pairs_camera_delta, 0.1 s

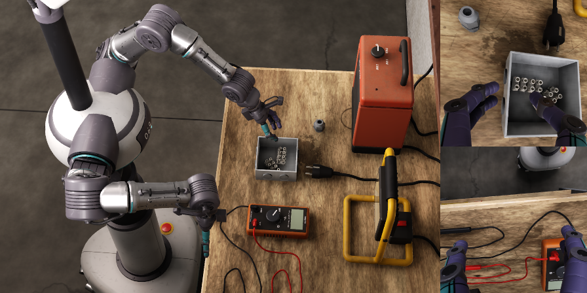R -24 187 1526, 6 55 83, 10 -83 55, 83, tips 0 -50 96, 8 49 97, -8 49 97. L 136 -36 1724, 54 61 58, -12 74 -66, 29, tips 0 21 96, 8 -19 97, -8 -20 97. Camera 1492, -6 -55 -83

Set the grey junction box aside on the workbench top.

R: position x=+0 y=+0 z=+0 | L: position x=+3 y=+12 z=+20 rotation rx=+0.0 ry=-0.3 rz=-0.4 grip=-7 thumb thumb_x=+0 thumb_y=-2 thumb_z=+0 index index_x=+0 index_y=+1 index_z=+0 middle middle_x=+0 middle_y=+2 middle_z=+0
